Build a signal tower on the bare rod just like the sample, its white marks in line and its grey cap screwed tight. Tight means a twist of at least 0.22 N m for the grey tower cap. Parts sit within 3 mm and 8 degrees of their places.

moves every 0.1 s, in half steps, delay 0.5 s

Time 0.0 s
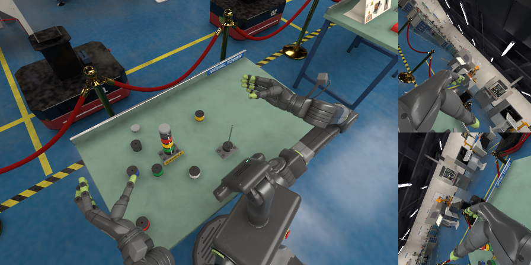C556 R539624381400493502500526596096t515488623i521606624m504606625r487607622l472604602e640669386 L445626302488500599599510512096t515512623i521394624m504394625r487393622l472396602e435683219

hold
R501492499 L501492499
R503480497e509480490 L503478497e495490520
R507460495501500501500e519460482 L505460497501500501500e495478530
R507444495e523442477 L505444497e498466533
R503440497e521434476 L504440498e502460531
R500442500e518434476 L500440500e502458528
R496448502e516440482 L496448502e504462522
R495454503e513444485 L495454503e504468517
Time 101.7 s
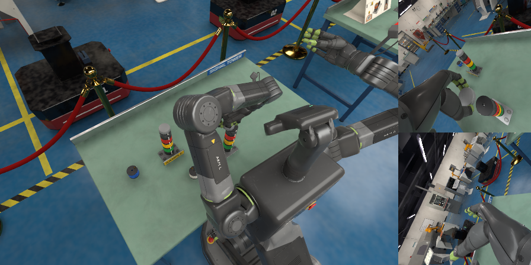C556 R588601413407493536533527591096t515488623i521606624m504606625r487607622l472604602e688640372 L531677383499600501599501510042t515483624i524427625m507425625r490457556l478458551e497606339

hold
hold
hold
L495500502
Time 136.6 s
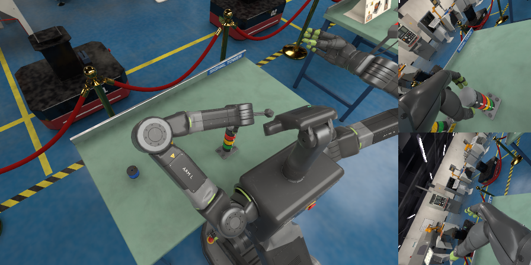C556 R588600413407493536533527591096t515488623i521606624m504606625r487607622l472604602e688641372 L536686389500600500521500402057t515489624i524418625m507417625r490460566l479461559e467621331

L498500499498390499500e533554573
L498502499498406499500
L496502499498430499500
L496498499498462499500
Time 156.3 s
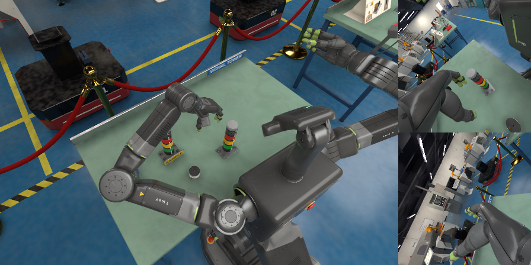C556 R588600413407493536533526591096t515488623i521606624m504606625r487607622l472604602e688641371 L509667376500600500419500441070t515496625i524411626m507410626r490460566l479461559e442652311

hold
hold
hold
hold
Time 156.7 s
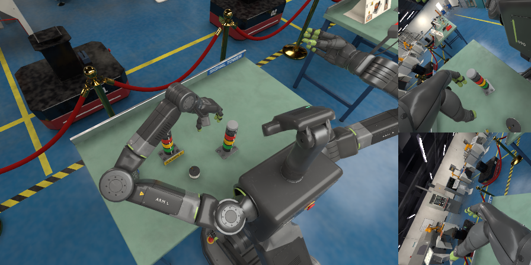C556 R588600413407493536533526591096t515488623i521606624m504606625r487607622l472604602e688641371 L509667376500600500419500441070t515496625i524411626m507410626r490460566l479461559e443652311

hold
hold
hold
hold
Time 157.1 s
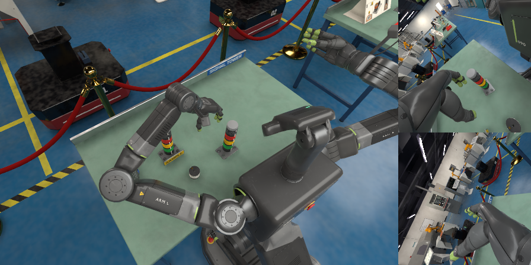C556 R588600413407493536533526591096t515488623i521606624m504606625r487607622l472604602e688641371 L509667376500600500419500441070t515496625i524411626m507410626r490460566l479461559e443652311

done
